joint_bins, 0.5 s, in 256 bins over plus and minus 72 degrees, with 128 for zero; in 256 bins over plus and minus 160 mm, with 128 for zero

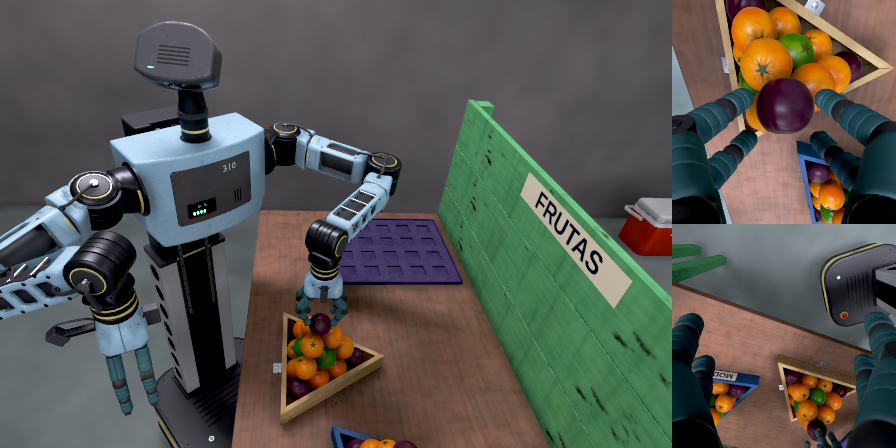R joints 66 70 -43 116 93 -115 -119, 402 -318 324, 0 0 -100, -96 29 0, 112, tips 19 -66 131, 19 66 131, -19 66 131, -19 -66 131. L joints 86 31 -89 106 -94 90 124, 430 68 198, 0 0 -100, 65 76 0, 43, tips 19 30 131, 19 -30 131, -19 -30 131, -19 29 131. Torso joints 752. Base. Camera 891 -398 928, -56 59 -58, 68 73 8

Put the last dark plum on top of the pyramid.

128 128 128 128 128 128 128 255 128 128 128 128 128 128 128 128 128 128 128 128 135 158 137 151 140 138 122 159 128 139 128 128 118 128 128 118 128 128 139 128 128 128 128 128
